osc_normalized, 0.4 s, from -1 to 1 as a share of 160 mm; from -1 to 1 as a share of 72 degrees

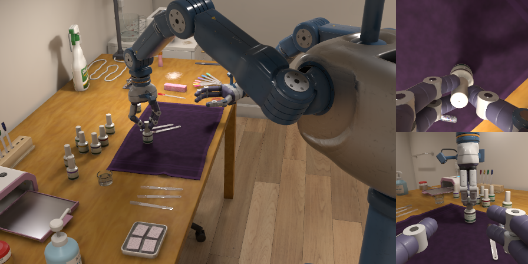R 623 100 112, 0 100 0, 100 0 0, 52, tips 0 -35 146, 12 34 147, -12 34 147. L 642 317 75, -1 -3 -100, 10 99 -3, 5, tips 0 12 145, 12 -10 146, -12 -10 146. Camera -604 894 801, 74 -46 -49, -54 -84 -1

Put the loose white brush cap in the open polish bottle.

[-0.005, 0.076, 0.006, 0.000, 0.000, 0.000, 0.17, 0.000, 0.000, 0.000, 0.000, 0.000, 0.000, 0.000, 0.000, 0.000, -0.018, -0.008, 0.274, 0.003, -0.002, 0.528, 1.00, 0.000, 0.000, 0.000, 0.000, 0.000, 0.000, 0.000, 0.000, 0.000]
